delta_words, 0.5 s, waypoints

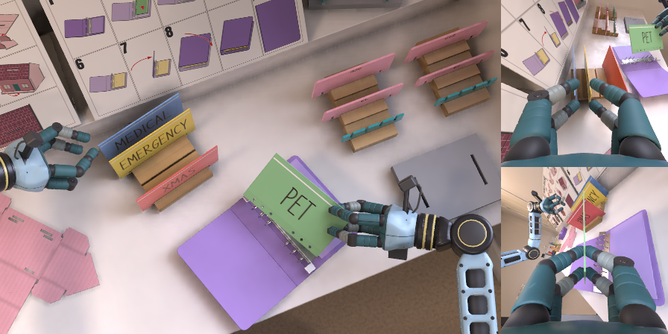R 155 1205 236, -95 25 18, 30 83 47, 0, tips 19 -6 130, 19 6 130, -19 6 131, -19 -5 130. L -272 1146 339, 72 57 39, 50 -4 -86, 13, tips 19 15 131, 19 -15 131, -19 -15 131, -19 15 131. Base. Camera 1310, 1 96 26, 100 -1 0

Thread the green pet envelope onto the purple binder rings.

R right 14 down 34 near 2 tipnear 10 cw 8 tipleft 5t500521487i500468476m500467475r500531477 L left 2 down 30 away 18 ccw 5 tipleft 1 open 1i500500500m500501500r500501499 B500500500
